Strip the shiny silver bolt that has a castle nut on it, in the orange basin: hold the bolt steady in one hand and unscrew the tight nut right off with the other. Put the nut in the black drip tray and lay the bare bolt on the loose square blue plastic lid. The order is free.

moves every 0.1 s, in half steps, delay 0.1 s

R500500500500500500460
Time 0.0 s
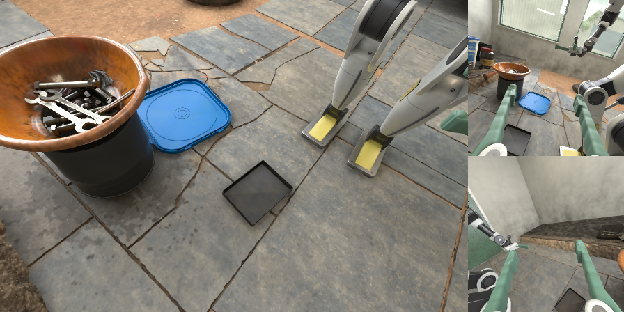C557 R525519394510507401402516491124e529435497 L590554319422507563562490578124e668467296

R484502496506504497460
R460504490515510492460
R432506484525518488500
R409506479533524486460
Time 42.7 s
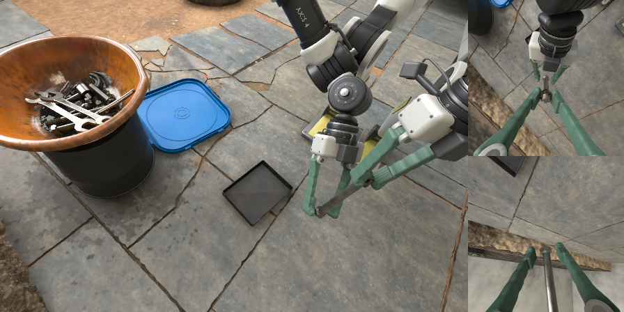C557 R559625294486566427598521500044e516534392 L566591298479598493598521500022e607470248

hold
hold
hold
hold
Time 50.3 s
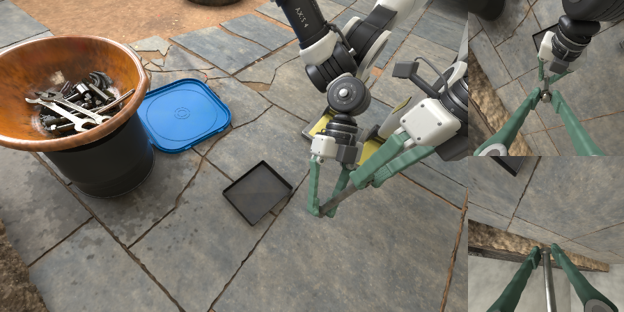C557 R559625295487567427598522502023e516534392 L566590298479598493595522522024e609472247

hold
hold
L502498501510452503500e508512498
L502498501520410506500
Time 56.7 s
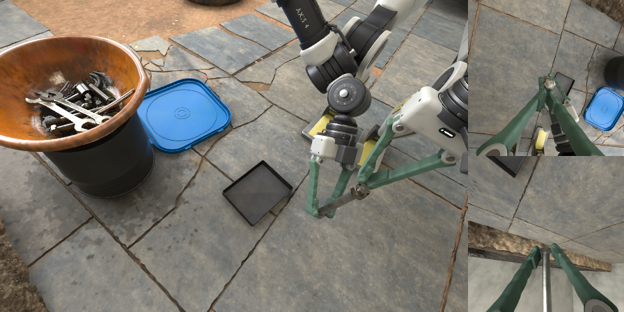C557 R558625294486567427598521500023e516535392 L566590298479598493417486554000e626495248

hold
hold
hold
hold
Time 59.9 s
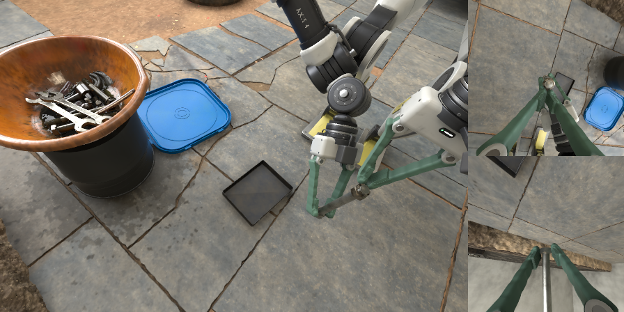C557 R558625294486567427598521500023e516535392 L566590298479598493417486554000e626495248

hold
hold
hold
hold
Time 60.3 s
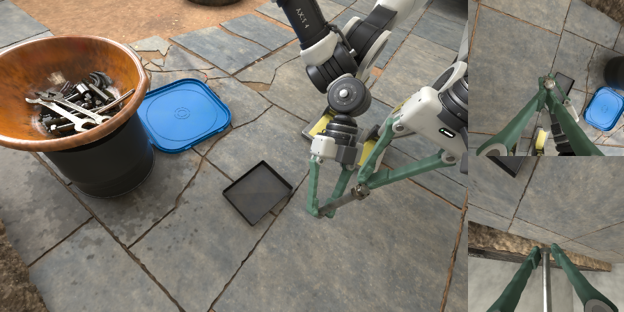C557 R558625294486567427598521500023e516535392 L566590298479598493417486554000e626495248

hold
hold
hold
hold
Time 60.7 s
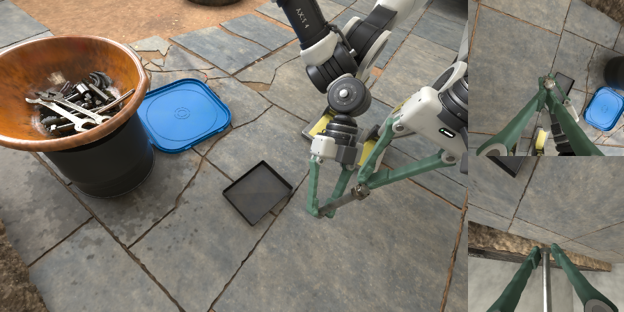C557 R558625294486567427598521500023e516535392 L566590298479598493417486554000e626495248

hold
hold
hold
hold
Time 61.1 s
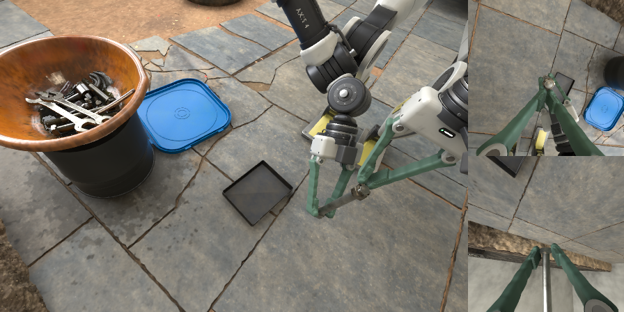C557 R558625294486567427598521500023e516535392 L566590298479598493417486554000e626495248

hold
hold
hold
hold
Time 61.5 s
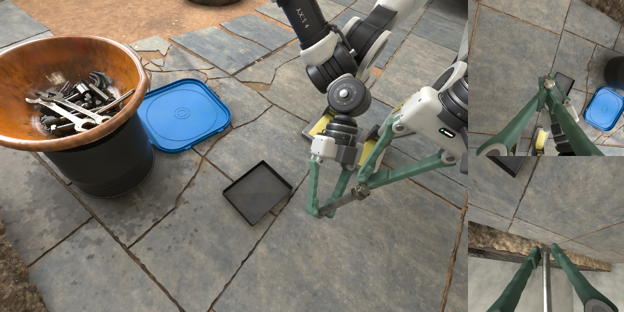C557 R558625294486567427598521500023e516535392 L566590298479598493417486554000e626495248

hold
hold
hold
hold
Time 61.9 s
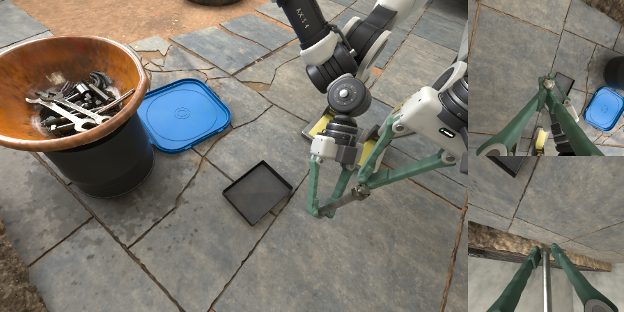C557 R558625294486567427598521500023e516535392 L566590298479598493417486554000e626495248

hold
hold
hold
hold
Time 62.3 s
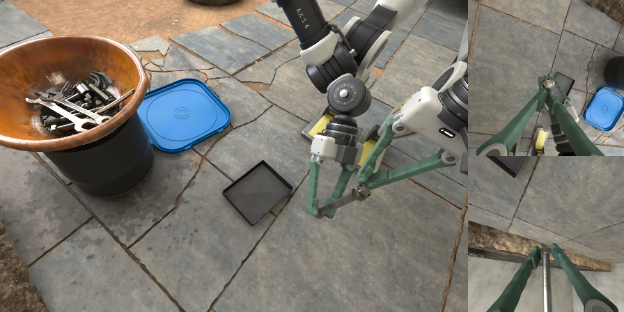C557 R558625294486567427598521500023e516535392 L566590298479598493417486554000e626495248

hold
hold
hold
hold
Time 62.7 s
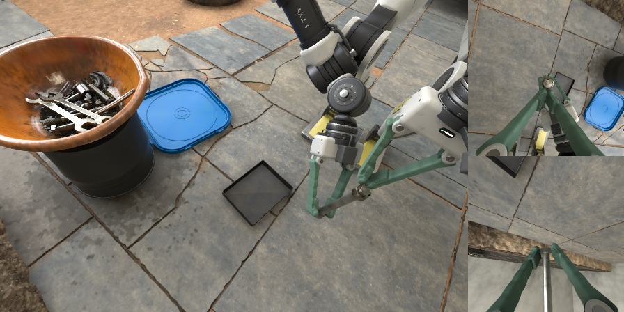C557 R559625294486567427598521500023e516535392 L566590298479598493417486554000e626495248

hold
hold
hold
hold
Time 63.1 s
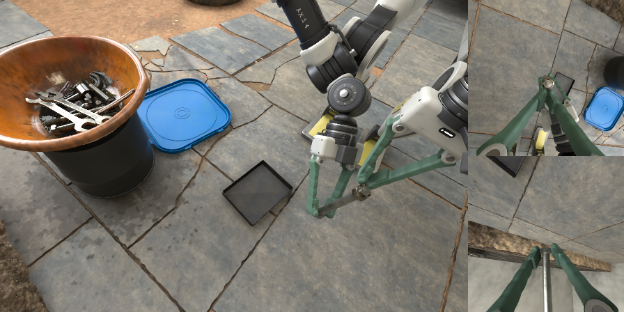C557 R559625294486567427598521500023e516535392 L566590298479598493417486554000e626495248

hold
hold
hold
hold
